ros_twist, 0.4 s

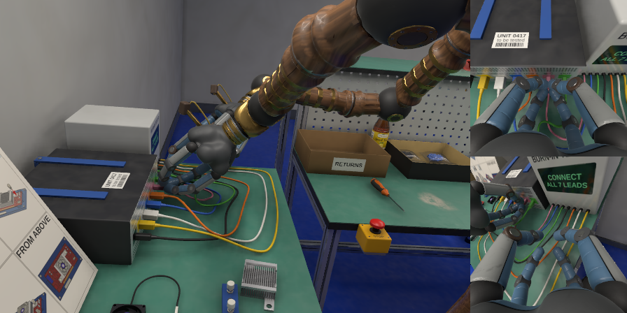R 672 -433 59, 63 54 -56, -18 -59 -78, 36, tips 0 -28 179, 28 0 179, 0 27 179, -27 0 179. L 769 -263 60, 73 -7 -68, 41 -75 52, 6, tips 0 11 178, 13 -1 177, 0 -14 179, -14 0 179. Camera 745 492 454, -15 -91 -39, -99 13 8

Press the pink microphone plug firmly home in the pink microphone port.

right_twist: {linear: {x: -0.001, y: 0.000, z: 0.000}, angular: {x: 0.00, y: 0.00, z: 0.00}}
right_gripper: {position: 0.036}
right_thumb: {thumb_x: 0.000, thumb_y: 0.000, thumb_z: 0.000}
right_index: {index_x: 0.000, index_y: 0.000, index_z: 0.000}
right_middle: {middle_x: 0.000, middle_y: 0.000, middle_z: 0.000}
right_ring: {ring_x: 0.000, ring_y: 0.000, ring_z: 0.000}
left_twist: {linear: {x: -0.014, y: -0.002, z: 0.005}, angular: {x: 0.00, y: 0.00, z: 0.00}}
left_gripper: {position: 0.012}
left_thumb: {thumb_x: 0.000, thumb_y: 0.018, thumb_z: 0.004}
left_index: {index_x: 0.015, index_y: 0.001, index_z: 0.006}
left_middle: {middle_x: -0.001, middle_y: -0.020, middle_z: 0.006}
left_ring: {ring_x: -0.022, ring_y: 0.000, ring_z: 0.006}
